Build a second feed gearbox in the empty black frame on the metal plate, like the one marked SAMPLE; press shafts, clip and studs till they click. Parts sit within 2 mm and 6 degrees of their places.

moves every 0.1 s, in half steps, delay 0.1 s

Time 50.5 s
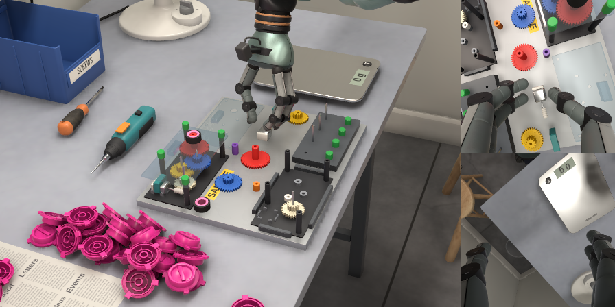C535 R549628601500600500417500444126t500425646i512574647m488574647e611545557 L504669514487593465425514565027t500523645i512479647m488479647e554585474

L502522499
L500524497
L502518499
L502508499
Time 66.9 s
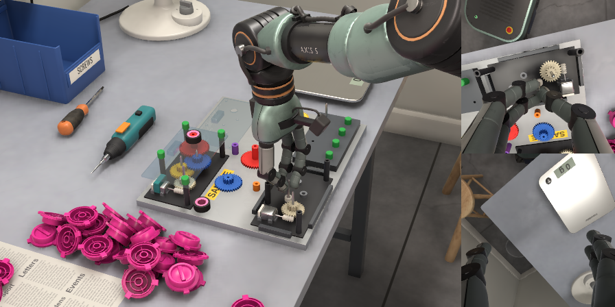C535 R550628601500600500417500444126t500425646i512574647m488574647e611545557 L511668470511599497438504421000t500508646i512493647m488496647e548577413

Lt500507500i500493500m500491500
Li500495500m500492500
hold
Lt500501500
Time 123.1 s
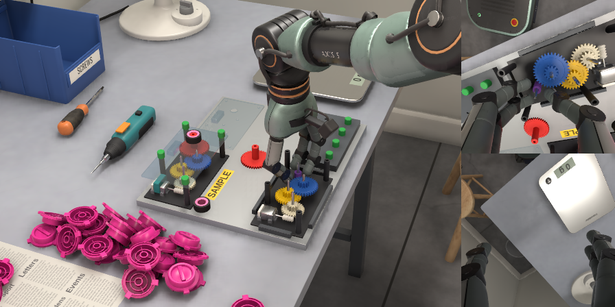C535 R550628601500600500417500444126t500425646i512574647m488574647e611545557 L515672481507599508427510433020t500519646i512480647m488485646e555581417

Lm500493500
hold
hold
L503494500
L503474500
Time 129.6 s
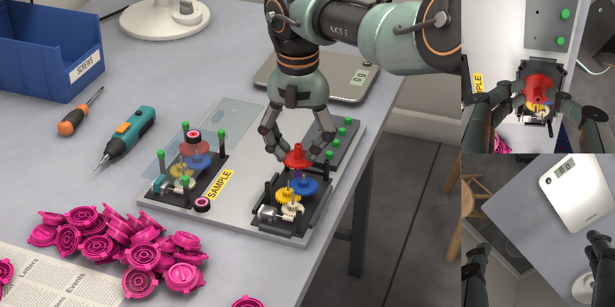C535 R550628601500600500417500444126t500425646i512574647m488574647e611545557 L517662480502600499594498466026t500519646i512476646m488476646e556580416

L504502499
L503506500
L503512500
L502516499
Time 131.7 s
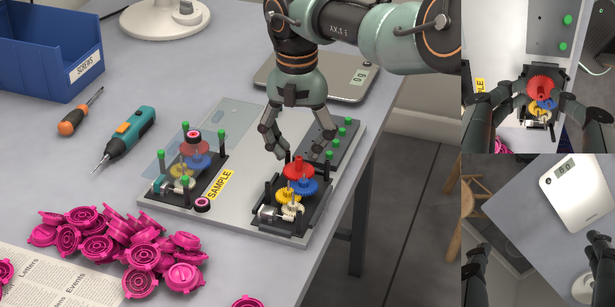C535 R550628601500600500417500444126t500425646i512574647m488574647e611545557 L516662484502600500594498465031t500525646i512477647m488477647e557582418

L491504612501504504500
L489512613501504504500
L491516609502504506500
L490516607502504506500
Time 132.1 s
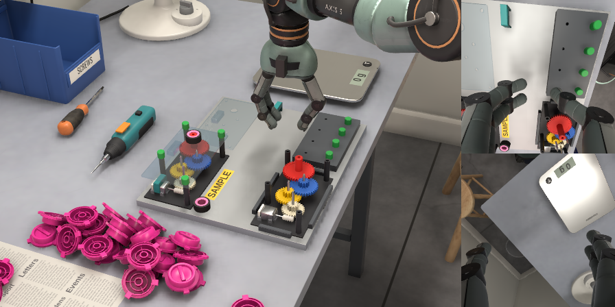C535 R550628601500600500417500444126t500425646i512574647m488574647e612545557 L514664507499600500593501463031t500525646i512477647m488477647e559589440

L492516606502502506500
L492514596502502506500
L493512575
L496506545502502503500
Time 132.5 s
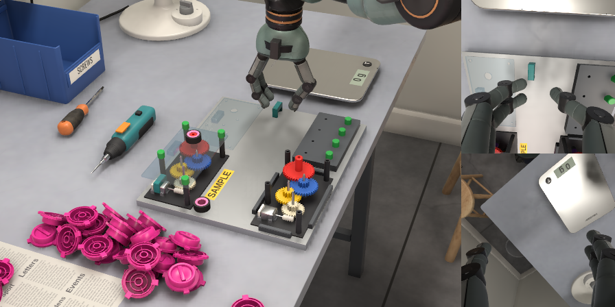C535 R549628601500600500417500444126t500425646i512574647m488574647e611545557 L511668528496600501592504461031t500525646i512477647m488477647e559588462

L498500521
hold
L502498499500500500500
hold
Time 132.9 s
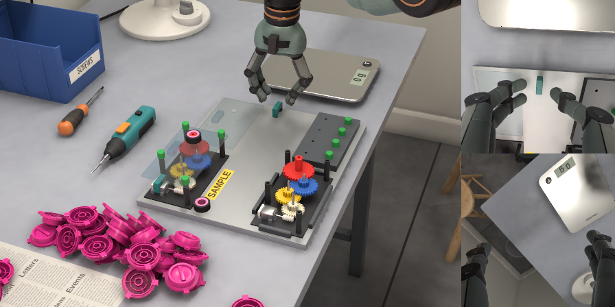C535 R549628601500600500417500444126t500425646i512574647m488574647e612545557 L511668532495600502592505460031t500525646i512477647m488477647e558587468

hold
hold
L503508498t500495500i500505500m500505500
L503516498
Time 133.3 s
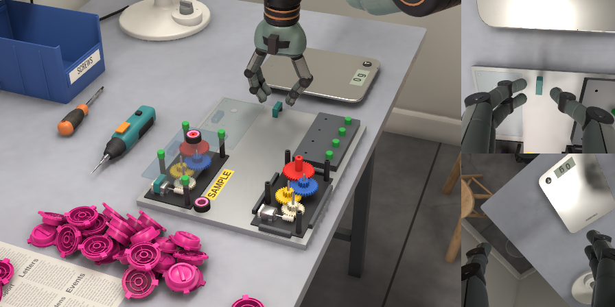C535 R549628601500600500417500444126t500425646i512574647m488574647e611545557 L511669532495600502592505460031t500525646i512477647m488477647e558587468

L503520498t500495500i500505500m500506500
L502516499t500499500i500501500m500501500
Lt500495499i500504499m500504499
Lt500497500i500503500m500502500
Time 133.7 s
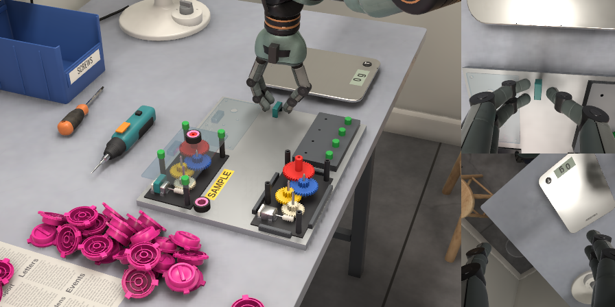C535 R549628601500600500417500444126t500425646i512574647m488574647e611545557 L511673532495600502592505460021t500520646i512482647m488482647e557587469

Lt500495499i500503499m500504499
Lt500500501i500501500m500501500
Lt500497500i500503500m500504500
Lt500496500i500503500m500504500
Lt500495500i500504500m500504500
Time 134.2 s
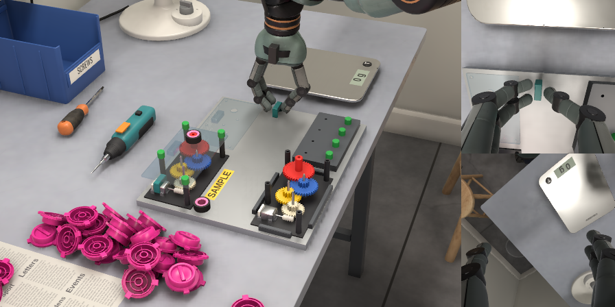C535 R549628601500600500417500444126t500425646i512574647m488574647e611545557 L511673532495600502592505460014t500516646i512485646m488485646e557587469

Lt500495500i500504500m500505500
Lt500501500i500504500
Lt500498498i500501499m500501499
Lt500495498i500502499m500502499
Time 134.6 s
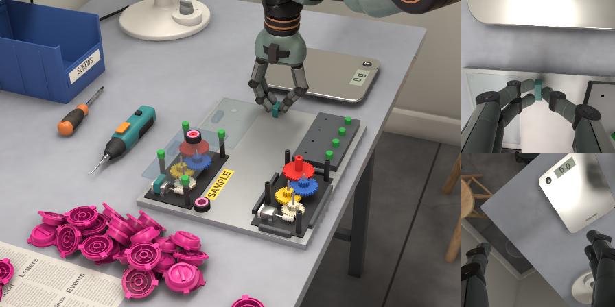C535 R549628601500600500417500444126t500425646i512574647m488574647e611545557 L511673532495600502592505460007t500513646i512488647m488489647e557587469

Lt500494498i500500499m500501499
L502496499i500502500m500503499
L501478492i500503499
L500462477
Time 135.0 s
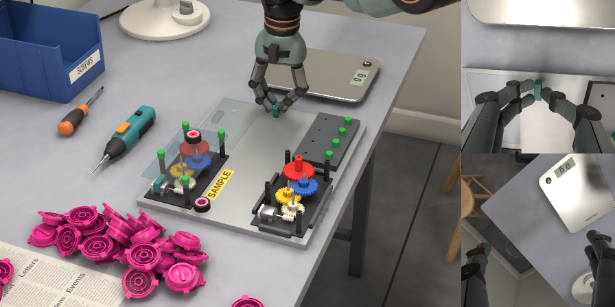C535 R549628601500600500417500444126t500425646i512574647m488574647e611545557 L511673532495600502592505460007t500512645i512487646m488488647e557587469

L497458445
L494464412
L492472392
L492478389
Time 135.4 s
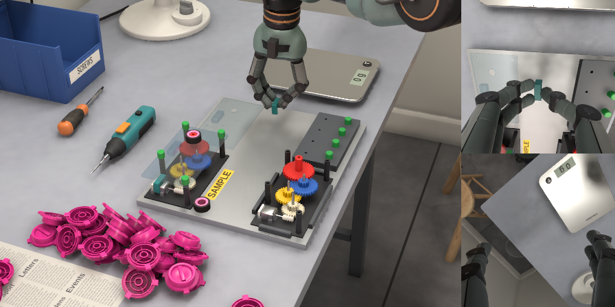C535 R550628601500600500417500444126t500425646i512574647m488574647e611545557 L510665522495600502592505460007t500512645i512487646m488488647e559589457

L491482387
L492482389
L490482390
L492482389
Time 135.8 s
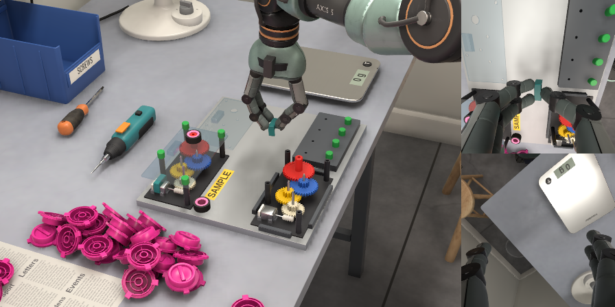C535 R550628601500600500417500444126t500425646i512574647m488574647e611545557 L508662499495600502592505460007t500512645i512487646m488488647e556587434

L492482389
L492482389
L492486396
L494494402
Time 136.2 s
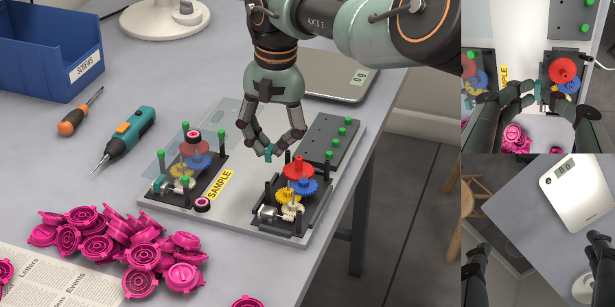C535 R550628601500600500417500444126t500425646i512574647m488574647e611545557 L506658477495600502592505460007t500512645i512487646m488488647e547575410

L496514428
L499534458
L501544482
L502542496
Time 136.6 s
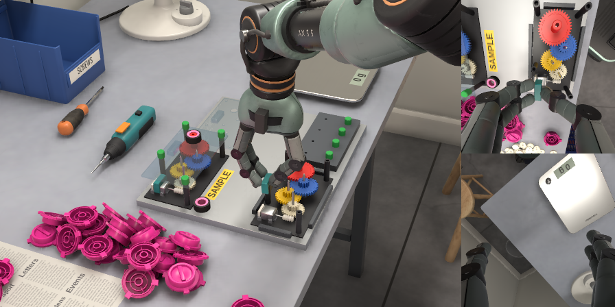C535 R550628601500600500417500444126t500425646i512574647m488574647e612545557 L504661461495600502592505460007t500512645i512487646m488488647e543564400

L503528500
L502510499
hold
hold
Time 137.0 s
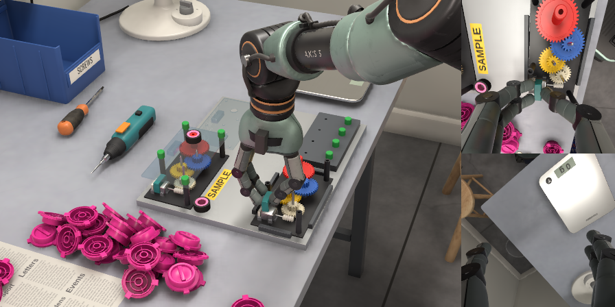C535 R550628601500600500417500444126t500425646i512574647m488574647e612545557 L504667461495600502592505460007t500512645i512487646m488488647e546569403

hold
hold
L504500499505504506500
L506502498508508511500
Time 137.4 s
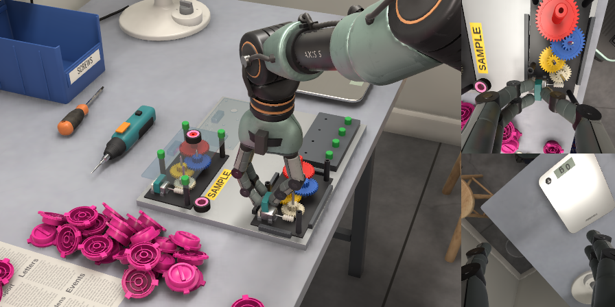C535 R550628601500600500417500444126t500425646i512574647m488574647e612545557 L504667461495600502592506460007t500512645i512487646m488488647e546569403

L506506498507506510500
L503508500
L502512499
L502512499t500497499m500504498
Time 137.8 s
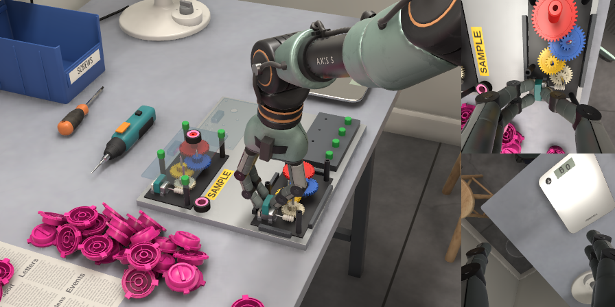C535 R550628601500600500417500444126t500425646i512574647m488574647e612545557 L504669461490599507590512457007t500512645i512487646m488488647e548568401

hold
L503500500
hold
hold
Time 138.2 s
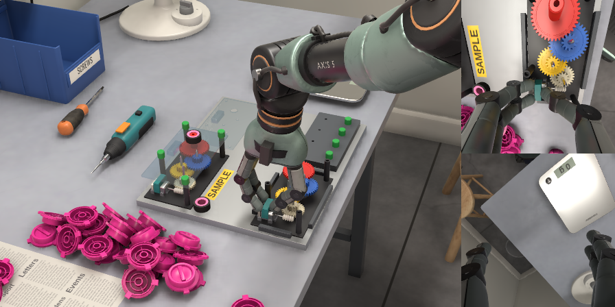C535 R550628601500600500417500444126t500425646i512574647m488574647e612545557 L504671461490599506590512457007t500512645i512487646m488489646e549569402

Lt500498499i500502499m500502499
Lt500501500i500501500m500501500
Lt500502500i500498500m500499500
Lt500503500i500497500m500497500
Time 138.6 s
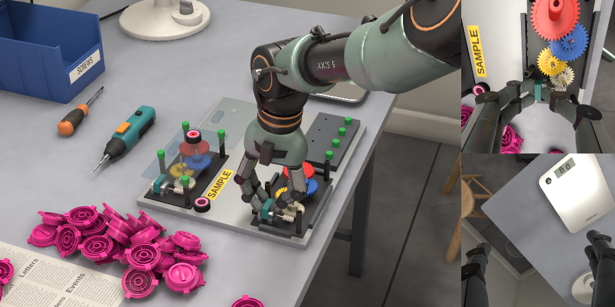C535 R550628601500600500417500444126t500425646i512574647m488574647e612545557 L504671461490599506590512457008t500513645i512487646m488488646e549569402

Lt500503500i500497500m500497500
hold
Lt500502500m500498500
hold
L502490499
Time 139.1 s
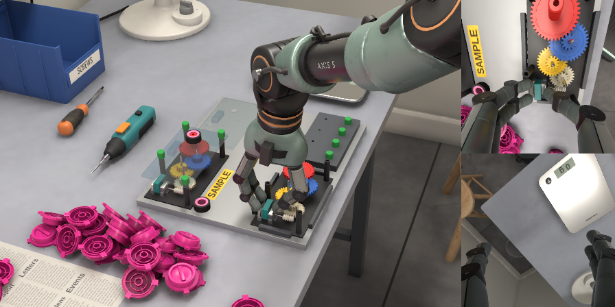C535 R550628601500600500417500444126t500425646i512574647m488574647e612545557 L504671460490599506590512457014t500516645i512484647m488485646e549569402

L502476499
L497466502500508500500
L487466510497524500500
L484480515497532500500
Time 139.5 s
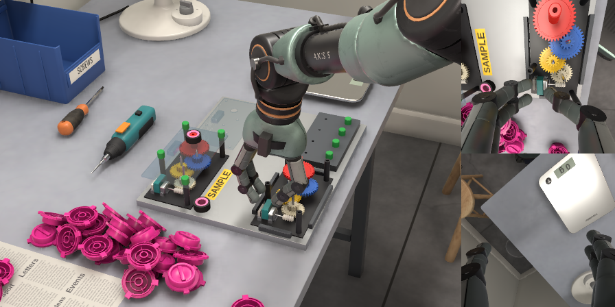C535 R550628601500600500417500444126t500425646i512574647m488574647e612545557 L504666461490599507588512454015t500517645i512484647m488485646e547567400

L485500514497530500500
L493514508497520500500
L498514504
L502510499
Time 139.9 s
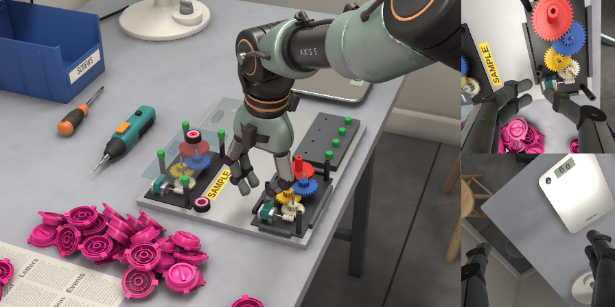C535 R549628601500600500417500444126t500425646i512574647m488574647e612545557 L501667463492599506578510439015t500517645i512484647m488485646e545568403

L504508499
L505512496500500500500
L505514496t500501501
L503514498t500503502
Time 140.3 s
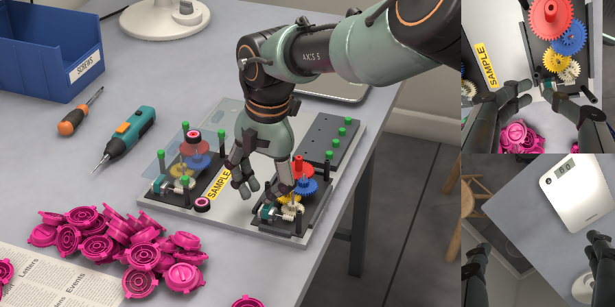C535 R550628601500600500417500444126t500425646i512574647m488574647e612545557 L501668463492600506578510438013t500514644i512484647m488485646e546570404

L502514499
Lt500506503
Lt500507503
Lt500508504
L498500501t500519504i500491500m500491500
L495480504t500530503i500483500m500482500
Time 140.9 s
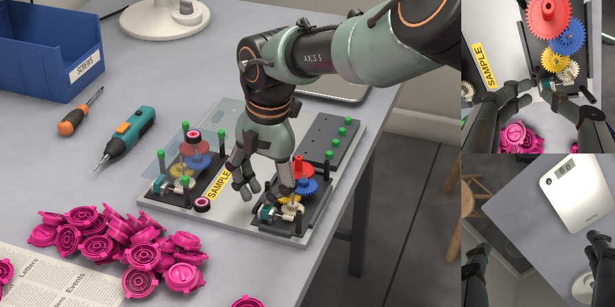C535 R550628601500600500417500444126t500425646i512574647m488574647e611545557 L501669463492600506578509438012t500513643i512484647m488485646e546570404

L492462516500514500500t500539501i500476500m500476500
L489450533500538500500t500528498i500481500m500481500
L489456548500558500500t500507499
L491472554499568498500t500495500
